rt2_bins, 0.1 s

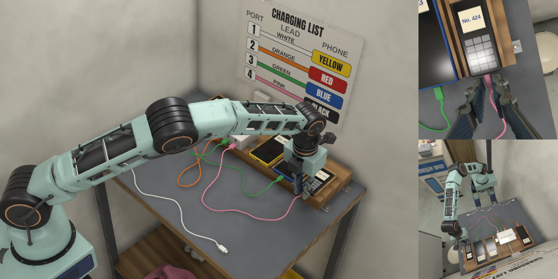R 635 -329 914, 17 0 -98, -2 -100 0, 14. Base. Camera -197 -740 1843, 56 52 -65, 69 -72 2

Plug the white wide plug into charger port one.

0 128 128 129 128 128 128 212 128 128 128
